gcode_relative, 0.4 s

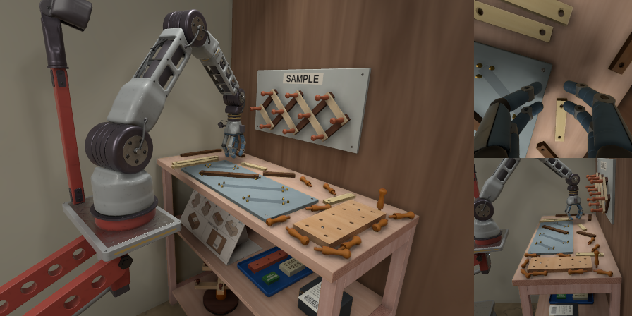R 859 142 52, 0 -2 -100, 99 16 0, 32, tips 18 -24 146, 18 25 146, -18 24 146, -18 -25 146. Base. Camera 18 -700 371, 69 67 -28, 70 -71 2

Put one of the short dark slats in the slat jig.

G91 G1 X86.9 Y73.4 Z-0.1 A0.5 B-1.5 C-15.7 S32.4
